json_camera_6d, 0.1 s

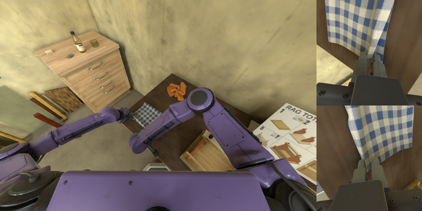R -18 197 689, 38 10 92, 54 -83 -13, 14. L -193 73 772, 38 10 92, -53 84 13, 14. Base. Head 0 56. Camera 710, 0 -56 -83
{"right": {"position": [-0.018, 0.197, 0.689], "rotation": [-0.755, -0.545, 0.366, 0.538, -0.833, -0.131], "gripper": 0.014}, "left": {"position": [-0.193, 0.073, 0.772], "rotation": [0.757, 0.541, -0.366, -0.534, 0.835, 0.130], "gripper": 0.014}, "base": [0.000, 0.000, 0.000], "head": [0.006, 0.979]}

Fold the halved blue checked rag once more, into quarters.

{"right": {"position": [-0.024, 0.192, 0.674], "rotation": [-0.755, -0.540, 0.372, 0.556, -0.828, -0.072], "gripper": 0.014}, "left": {"position": [-0.197, 0.061, 0.742], "rotation": [0.763, 0.536, -0.363, -0.529, 0.839, 0.127], "gripper": 0.038}, "base": [0.000, 0.000, 0.000], "head": [0.006, 0.979]}
